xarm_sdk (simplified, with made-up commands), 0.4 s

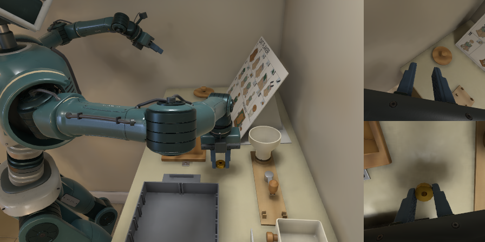R 456 -325 41, 2 1 -100, 81 -59 1, 29. L 576 263 236, 72 2 -70, 3 -100 0, 29. Base. Camera 33 -861 618, 42 74 -52, 85 -53 -8
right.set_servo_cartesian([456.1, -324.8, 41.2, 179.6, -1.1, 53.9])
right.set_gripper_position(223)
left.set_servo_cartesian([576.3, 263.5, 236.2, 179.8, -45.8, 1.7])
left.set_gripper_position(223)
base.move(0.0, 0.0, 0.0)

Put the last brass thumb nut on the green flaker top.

right.set_servo_cartesian([454.8, -318.6, 137.3, 179.9, -1.5, 64.0])
right.set_gripper_position(2)
left.set_servo_cartesian([576.0, 263.6, 236.3, 179.8, -45.9, 1.7])
